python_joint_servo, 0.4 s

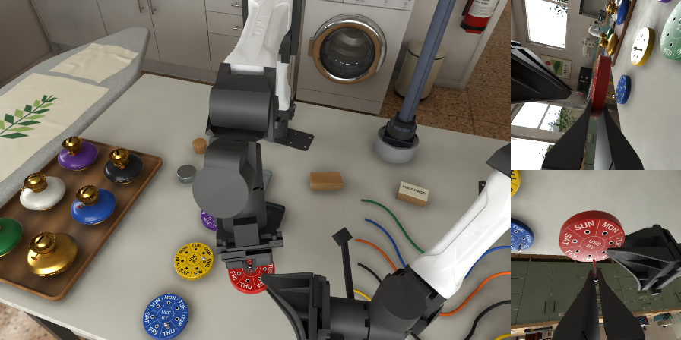R joints 14 28 69 55 80 -13, 510 -172 132, 40 27 -87, -50 87 4, 6. L joints 31 57 85 -51 47 90, 501 -143 89, 27 -96 -1, -1 1 -100, 11. Camera 743 -61 604, -64 -28 -72, -40 92 0
right.servo_j([0.236, 0.484, 1.211, 0.968, 1.401, -0.233])
right.gripper.move(0.006)
left.servo_j([0.549, 0.995, 1.487, -0.897, 0.822, 1.572])
left.gripper.move(0.011)

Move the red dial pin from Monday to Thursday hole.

right.servo_j([0.232, 0.515, 1.184, 0.965, 1.400, -0.236])
right.gripper.move(0.000)
left.gripper.move(0.001)
